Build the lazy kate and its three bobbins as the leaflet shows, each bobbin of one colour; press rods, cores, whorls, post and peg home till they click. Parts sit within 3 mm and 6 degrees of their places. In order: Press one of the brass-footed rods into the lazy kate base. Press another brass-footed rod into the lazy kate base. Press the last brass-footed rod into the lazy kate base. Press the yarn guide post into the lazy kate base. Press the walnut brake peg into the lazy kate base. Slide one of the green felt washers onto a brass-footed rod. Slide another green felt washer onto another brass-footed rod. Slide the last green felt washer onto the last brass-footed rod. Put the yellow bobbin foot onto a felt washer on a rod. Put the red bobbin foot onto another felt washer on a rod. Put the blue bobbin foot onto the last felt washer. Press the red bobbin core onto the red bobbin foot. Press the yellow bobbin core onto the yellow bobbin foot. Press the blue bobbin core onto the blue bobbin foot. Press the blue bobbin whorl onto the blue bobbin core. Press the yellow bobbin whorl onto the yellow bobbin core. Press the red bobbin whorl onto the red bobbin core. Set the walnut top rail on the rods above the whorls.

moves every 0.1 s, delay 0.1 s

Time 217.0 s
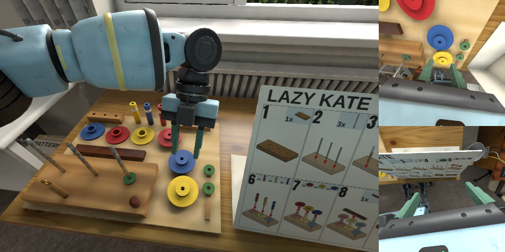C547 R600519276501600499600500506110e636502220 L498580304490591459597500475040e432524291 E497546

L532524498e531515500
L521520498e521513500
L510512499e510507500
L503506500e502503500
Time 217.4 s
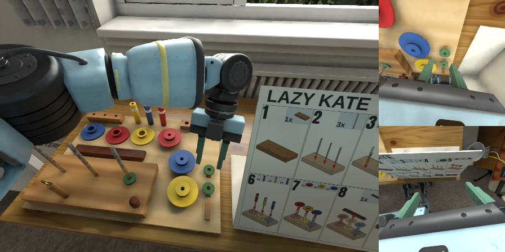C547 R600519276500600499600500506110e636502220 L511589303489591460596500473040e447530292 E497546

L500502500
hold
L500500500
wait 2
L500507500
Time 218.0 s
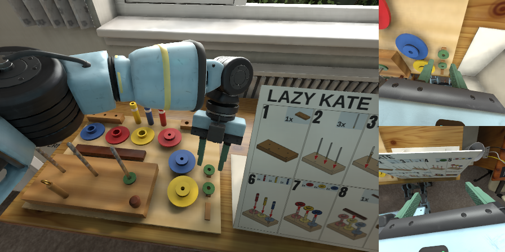C547 R600519276500600499600500506110e636502220 L511590303489591460596500473040e448531292 E497546

L500514500
L500516501
L500514501
L500508500
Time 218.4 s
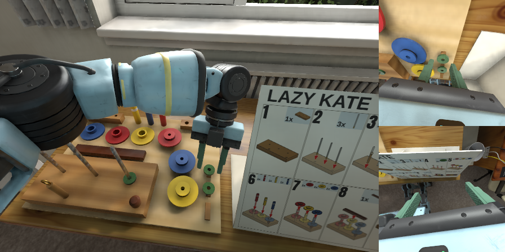C547 R600519276500600499600500506110e636502220 L511595303489591460596500473040e448534292 E497546

hold
hold
L500500500500500500485
hold
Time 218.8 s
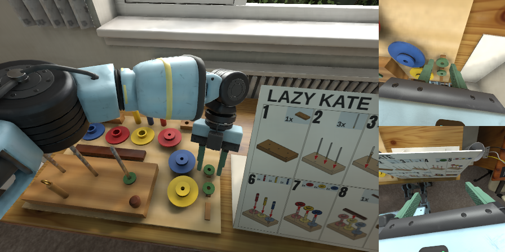C547 R600519276500600499600500506110e636502220 L511597303489591460596500473040e448535292 E497546

hold
hold
hold
L500497500500500500497
L500493500
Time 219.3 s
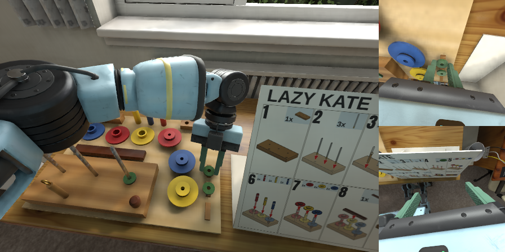C547 R600519276500600499600500506110e636502220 L511597303489591460596500473028e448535292 E497546

L500489500
L498485501e498489499
L488479503500496500500e486484500
L477474506500493500500
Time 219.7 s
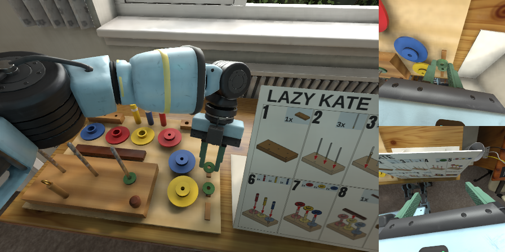C547 R600519276500600499600500506110e636502220 L510591303489591460597500474028e448533292 E497546

L467472507500492500500
L461472506499491500500
Re500500501 L458473504499491500500e456484495
L458475502500492500500e457484492
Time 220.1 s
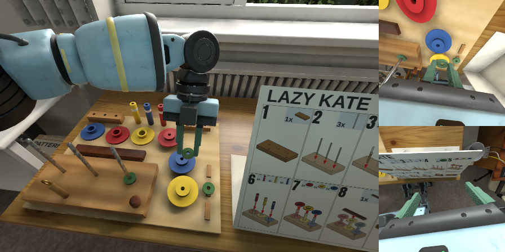C547 R600519276500600499600500506110e636502220 L495579306495591459599499487028e433525292 E497546

L456476501500492500500e458485490
L456476499499492500500
L456477497499493500500
L457477495500493500500
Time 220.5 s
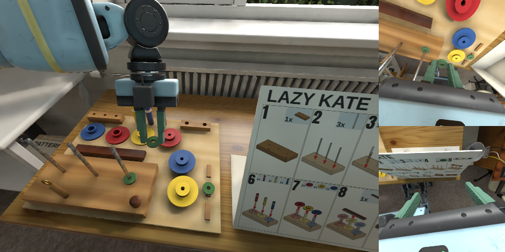C547 R600519276500600499600500506110e636502220 L476568306501591458600499499028e413519287 E497546

L456479492500492501500e459489478
L456480490500492501500
L456481488499491500500
L457483486499491500500
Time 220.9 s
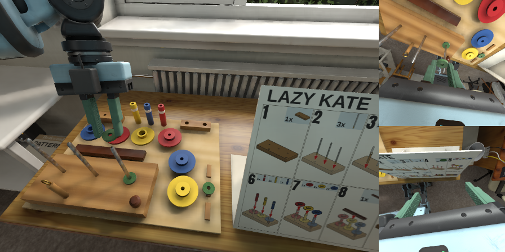C547 R600519276500600499600500506110e636502220 L457559302505591459599499511028e396515278 E497546

L463490486500491501500
L473496488500492500500e476499479
L485501493499495500500
L495504498
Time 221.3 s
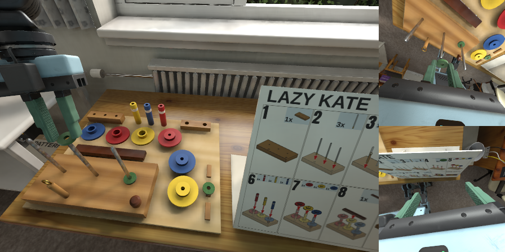C547 R600519276500600499600500506110e636502220 L442556296511591460597499524028e381515267 E497546

L500504500
hold
hold
L500500500
hold
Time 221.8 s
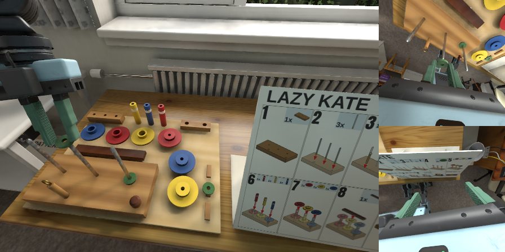C547 R600519276500600499600500506110e636502220 L442557296511591459597499525028e380516266 E497546

hold
L499503502
L499505503499500500500
L500507502
L500508501
L500512500
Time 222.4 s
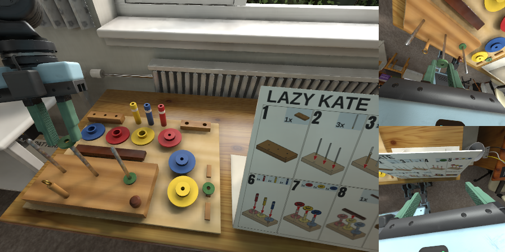C547 R600519276500600499600500506110e636502220 L442559297511590459597500525028e380517266 E497546

L500518500
L500527500
L500535500
L500540500e496515501
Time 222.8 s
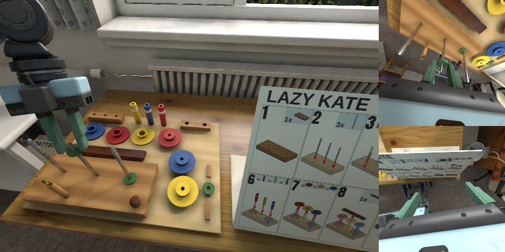C547 R600519276500600499600500506110e636502220 L442567297511590458597500525028e379521267 E497546

L499542500e498514502
L500537500
L500531500
L500522500
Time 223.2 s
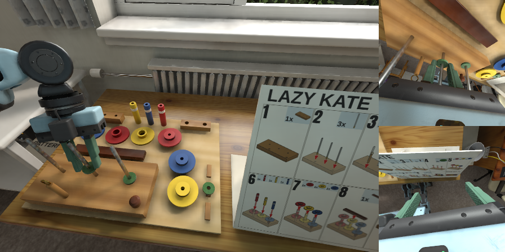C547 R600519276500600499600500506110e636502220 L442584297511590458597500524028e379527268 E497546

L500514500
hold
L500501500
hold
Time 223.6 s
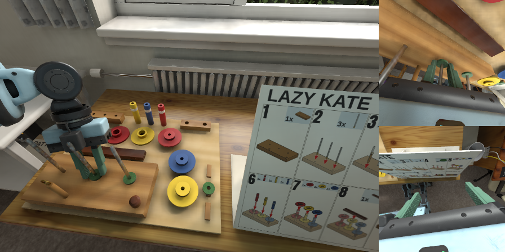C547 R600519276500600499600500506110e636502220 L442590297511590458597499525028e379530269 E497546

hold
L500500500500499500513
hold
hold
hold
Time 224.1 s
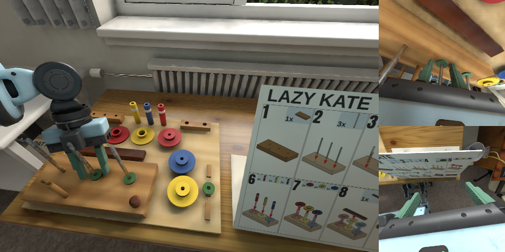C547 R600519276500600499600500506110e636502220 L442590297511590459597499525041e378530268 E497546

L499496502
L499487505
L502476511500498500500
L507466518500495500500e512483507
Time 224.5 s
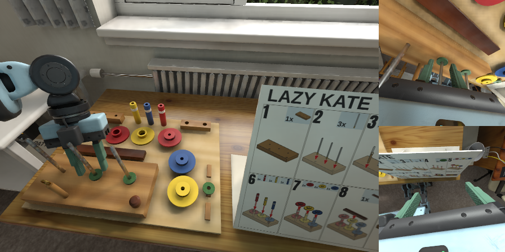C547 R600519276500600499600500506110e636502220 L441586298512590459597499526041e379529268 E497546

L518463522500492500500
L530468521500489500500
L541478515500488500500
L548488509501487500500e527489516
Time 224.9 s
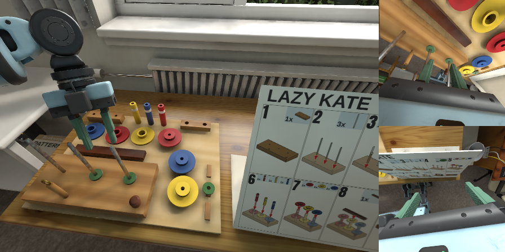C547 R600519276500600499600500506110e636502220 L451572307517590461592499539041e386522273 E497546

L552497502501487500500e526493515
L552504496500488500500e524496513
L551510491500488500500e524497512
L549514488501488500500e521499510
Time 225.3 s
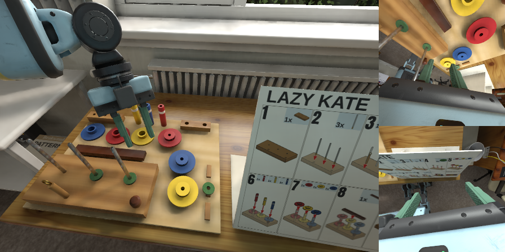C547 R600519276500600499600500506110e636502220 L474572308524590464583500555041e397520280 E497546

L548516485501488499500e522500510
L547517482501489499500
L544520480501489500500
L542522478500489500500
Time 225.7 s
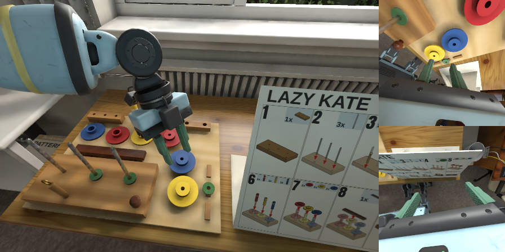C547 R600519276500600499600500506110e636502220 L495579301529591470572499569041e408519285 E497546

L537522478500489499500
L530522481501490499500e520499505
L520518486501492500500e515498503
L509510493500495500500e506499501
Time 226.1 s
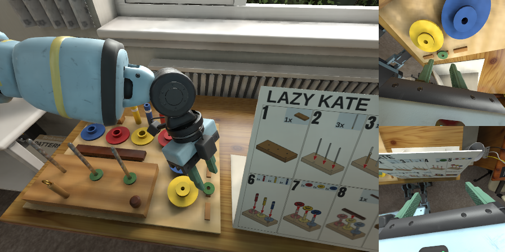C547 R600519276500600499600500506110e636502220 L510589292534591475561499579041e417520288 E497546

L502505498e500500500
hold
L500501500
hold
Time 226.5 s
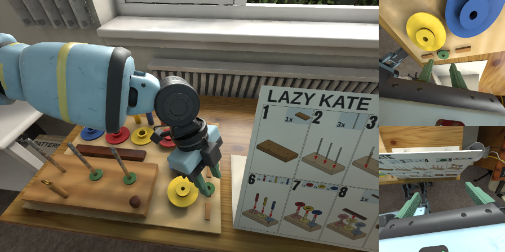C547 R600519276500600499600500506110e636502220 L511590291535591476558499581041e419519288 E497546

hold
hold
L500507500
L500514500
L500517499
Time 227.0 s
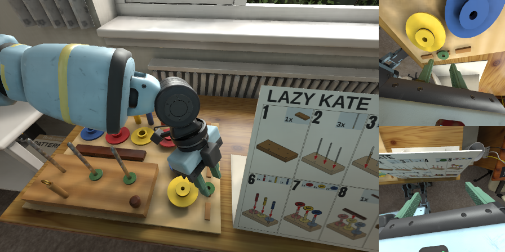C547 R600519276500600499600500506110e636502220 L511591291535591476559499581041e420520289 E497546

L500514500
L500508500
hold
hold
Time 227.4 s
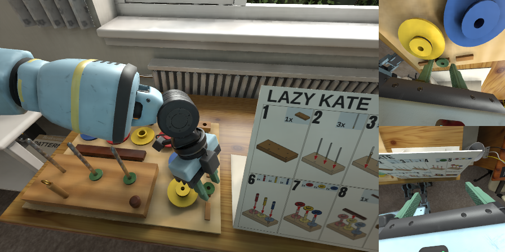C547 R600519276500600499600500506110e636502220 L511597291535591476559499581041e420523290 E497546

hold
L500500500500499500484
hold
hold
hold
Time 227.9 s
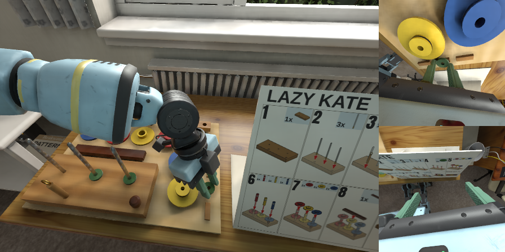C547 R600519276500600499600500506110e636502220 L511597291535591476558499582027e420523290 E497546

L500499500
L500496500
L500491500
L500487500
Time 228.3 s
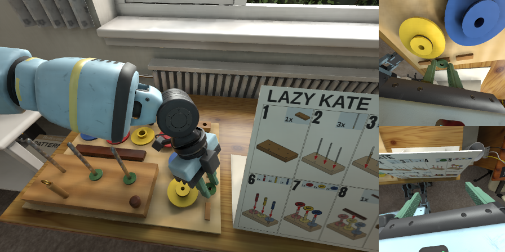C547 R600519276500600499600500506110e636502220 L511596291535591476558499582028e420523289 E497546

L499479500
L496467500500498500500e492481493
L489458501500497500500e486475489
L481455502500496500500e479476486
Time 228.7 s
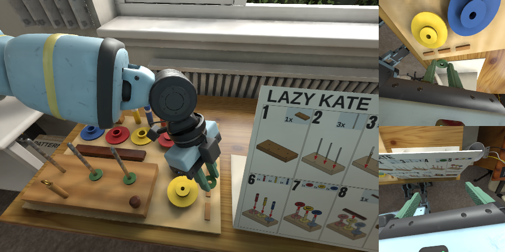C547 R600519276500600499600500506110e636502220 L510584291535591477556499583028e418518288 E497546

L472458503500494500500e471480483
L466463503500494500500e464487481
L460467504499494500500e460499482
L456472505499494500500e458506481
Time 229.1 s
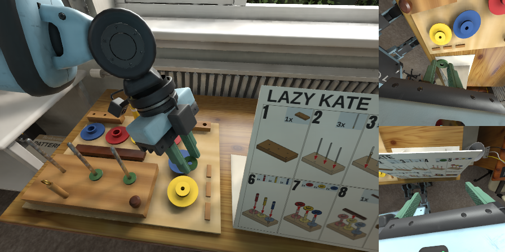C547 R600519276500600499600500506110e636502220 L497566292537591481549498587028e405509280 E497546

L454478505500493500500e458512480
L452482505500493501500e459512477
L450485505499493501500e463508474
L450487505499493500500e465511473
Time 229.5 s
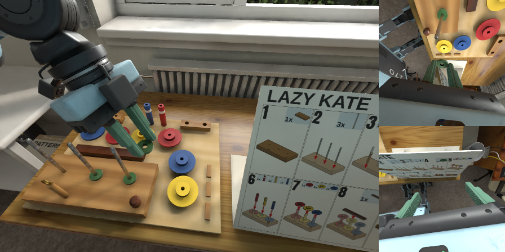C547 R600519276500600499600500506110e636502220 L476557294539591485539499592028e387513271 E497546

L449491505500493500500e467516473
L448494505500493501500e470515472
L448495505500493501500
L448497506500493501500
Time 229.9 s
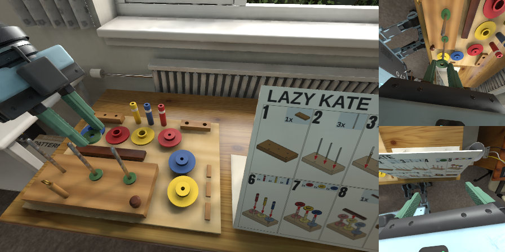C547 R600519276500600499600500506110e636502220 L454553296541590489529499596028e372518258 E497546

L448500506499492500500
L448503505499492500500
L453506504500492501500
L461509504500492501500
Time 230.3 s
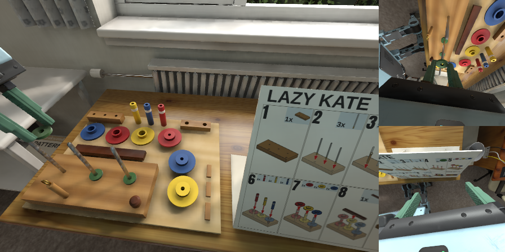C547 R600519276500600499600500506110e636502220 L431553298543590493517499598028e363525245 E497546

L475509503500494500500e492505483
L489508502500497500500
L497505501
L500503500500499501500
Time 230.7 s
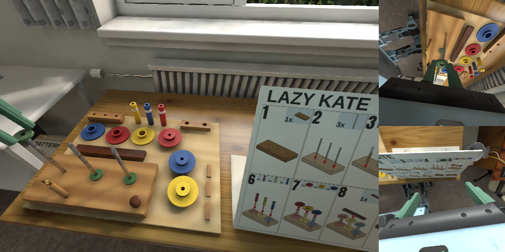C547 R600519276500600499600500506110e636502220 L422557299543590496510499599028e359528238 E497546

hold
hold
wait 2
L499503501500501499500
L497505501
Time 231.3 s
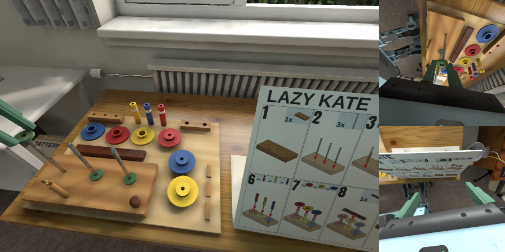C547 R600519276500600499600500506110e636502220 L422557299542591497509499600028e359528237 E497546

L498507501500500499500
L499508501
L500513500
L500519500
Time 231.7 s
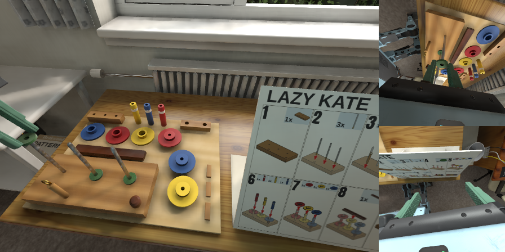C547 R600519276500600499600500506110e636502220 L421560299543590497510499599028e359529237 E497546

L500528500
L500536500
L500540500
L500540499
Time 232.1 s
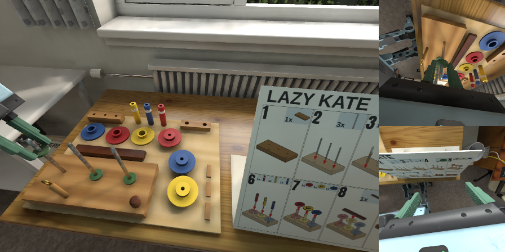C547 R600519276500600499600500506110e636502220 L421572299543590497510499599028e358533236 E497546

L499536500
L499530500
L500521500e500501501
L500513500
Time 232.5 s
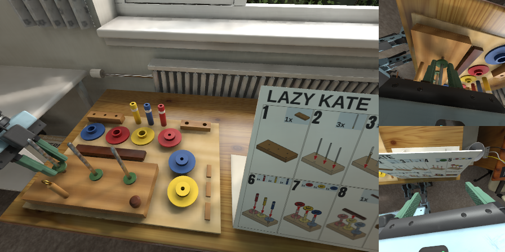C547 R600519276500600499600500506110e636502220 L421587299544590497510499599028e357538235 E497546

L500505500
hold
hold
L500501500500500500517
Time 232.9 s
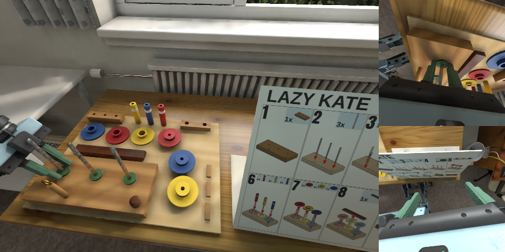C547 R600519276500600499600500506110e636502220 L421591299543590497510499599028e357537235 E497546

hold
hold
hold
L500499499
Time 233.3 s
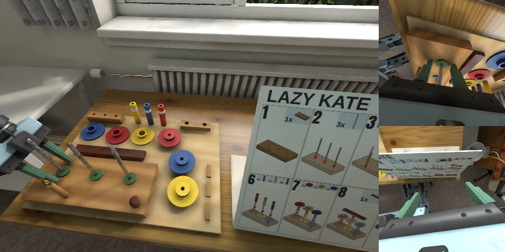C547 R600519276500600499600500506110e636502220 L421590300543590497510499599044e357537235 E497546

L498492500
L494482502500499500500
L488470505
L485461509500498500500
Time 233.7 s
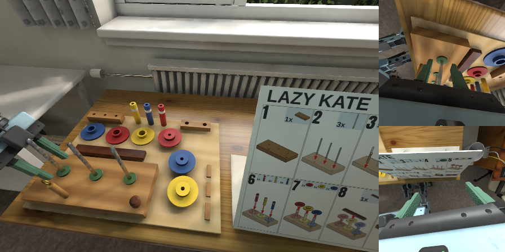C547 R600519276500600499600500506110e636502220 L419585300543590497509499600045e357537234 E497546

L487458517500496501500
L494461525500495502500
L508473533500494503500e514484530
L522487538500492503500e519484537
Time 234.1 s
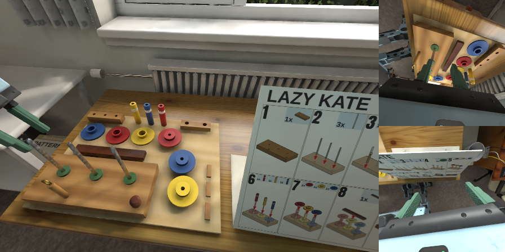C547 R600519276500600499600500506110e636502220 L415568309542591500503499600045e359532238 E497546

L531501537500492502500e520490536
L536511532500493502500e521494534
L539518526500493502500e522498533
L540522522500493502500e522500530
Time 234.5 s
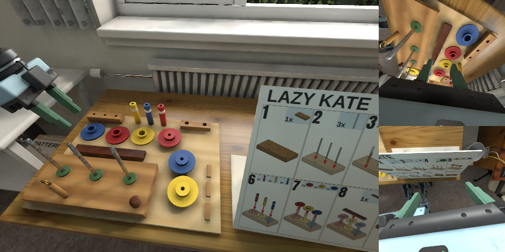C547 R600519276500600499600500506110e636502220 L429569324538592503492500600045e367527254 E497546

L541524519501494502500e522502528
L541527516501495502500e523502526
L541528513500494502500
L538529511500494502500
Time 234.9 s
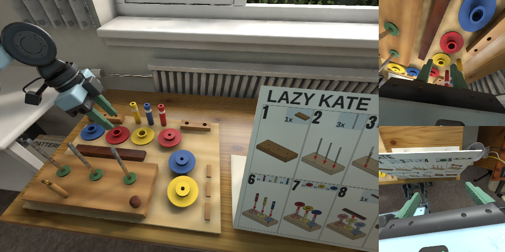C547 R600519276500600499600500506110e636502220 L447580332535593507483499599045e377527267 E497546

L532526507500495501500
L525522504500496501500
L514515502
L505509501501499500500
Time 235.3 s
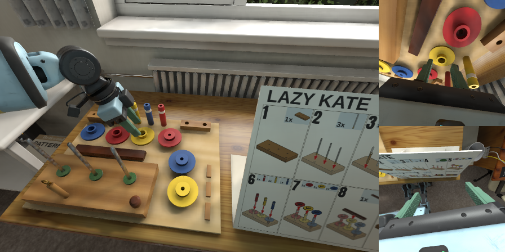C547 R600519276500600499600500506110e636502220 L459590335532594508476500597045e387530276 E497546

hold
L500501500500499500500
hold
hold
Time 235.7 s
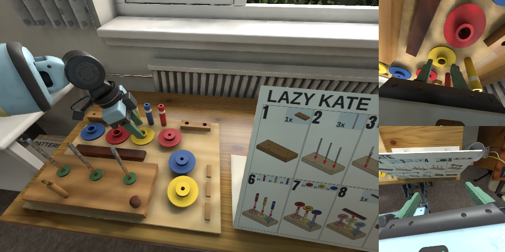C547 R600519276500600499600500506110e636502220 L460592335532594509475499597045e387531276 E497546

hold
L500505499
L500510499
L500512499
L500510500e501501501
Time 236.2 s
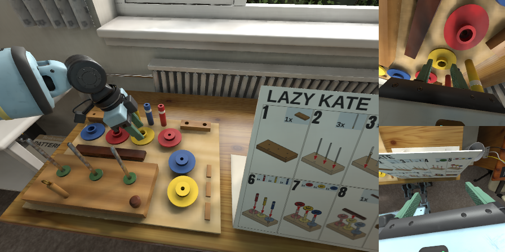C547 R600519276500600499600500506110e636502220 L460595335532594509475499597045e387532276 E497546

L500506500
hold
hold
L500500500500500500477
hold
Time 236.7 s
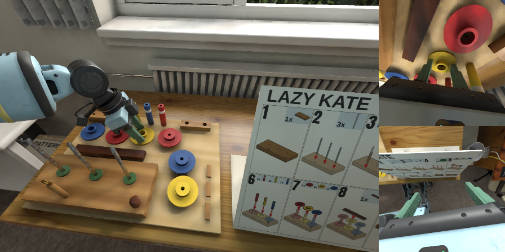C547 R600519276500600499600500506110e636502220 L460597335532594509475499597045e387533277 E497546

hold
hold
L500499499
L499491498500502500500
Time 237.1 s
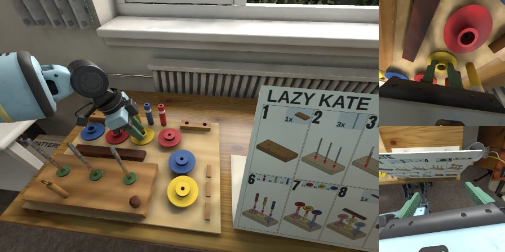C547 R600519276500600499600500506110e636502220 L460597335532594509475499597029e388533277 E497546

L497480495500505500500
L494467488500509500500
L490458480500512500500
L487454475500514500500e485480483
